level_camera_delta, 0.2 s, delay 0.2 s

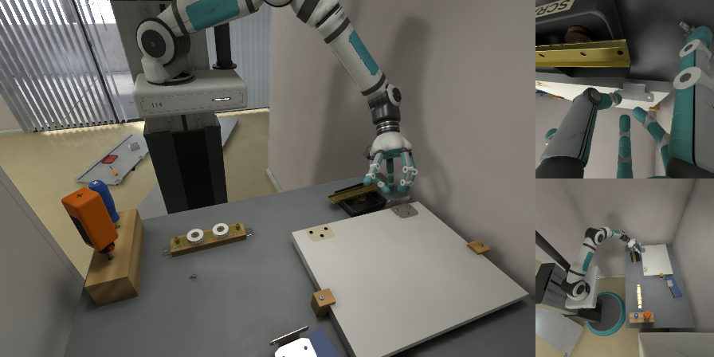R 347 414 526, 5 69 -72, 76 -49 -42, 26, tips 0 -21 146, 110 -35 132, 12 17 147, -12 17 146, -110 -36 131. Camera 493, 1 59 81, 100 -1 0

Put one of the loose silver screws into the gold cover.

R495501502502504501501t500500500i503499497m500500500r500500500l497499497
